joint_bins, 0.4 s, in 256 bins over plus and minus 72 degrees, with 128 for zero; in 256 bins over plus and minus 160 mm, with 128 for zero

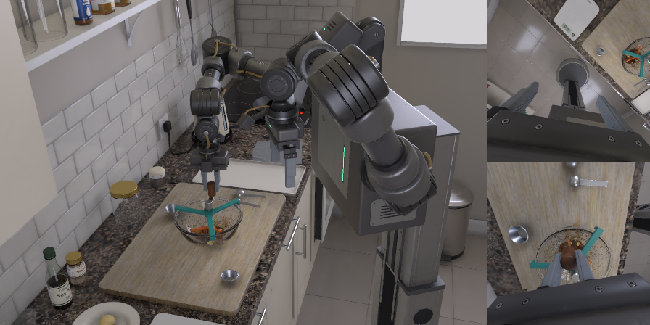R joints 108 49 -116 130 -73 1 -82, 411 -321 169, 1 0 -100, -94 35 -1, 26. L joints 146 26 -90 132 -68 53 -153, 302 136 464, 0 0 -100, 0 -100 0, 110. Torso joints 876. Base. Camera 578 1158 1063, -16 -86 -48, -98 21 -5

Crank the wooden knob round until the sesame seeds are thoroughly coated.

126 108 131 141 132 124 160 1 128 127 128 128 128 128 129 255 128 128 128 128
